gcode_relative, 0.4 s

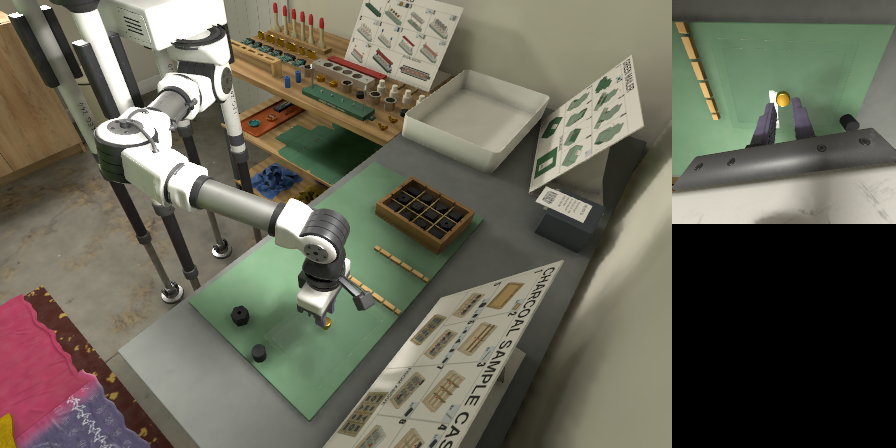R 769 -250 871, 0 0 -100, 12 -99 0, 23. Base. Camera 995 -563 1526, -38 58 -72, 82 56 2

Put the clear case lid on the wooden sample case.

G91 G1 X-0.4 Y0.1 Z-2.0 A0.0 B0.0 C0.0 S30.6
